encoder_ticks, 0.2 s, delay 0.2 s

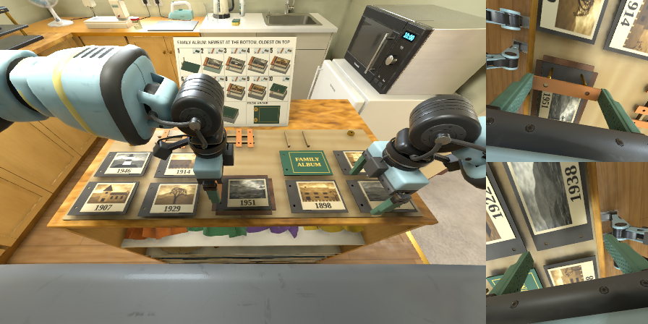R joints 106 70 -80 128 -91 95 -34, 387 -317 63, -2 -1 -100, -100 -2 2, 106. L joints 129 26 -99 117 -81 82 0, 399 64 90, 1 0 -100, 100 1 1, 96. Torso joints 417. Base. Head 0 52. Camera 183 0 437, 62 0 -79, 0 -100 0
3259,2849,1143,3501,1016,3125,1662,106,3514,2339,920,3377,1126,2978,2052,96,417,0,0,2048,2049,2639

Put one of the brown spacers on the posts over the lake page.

3254,2847,1139,3498,1012,3122,1661,106,3498,2336,896,3375,1103,2957,2051,90,420,0,0,2048,2047,2638
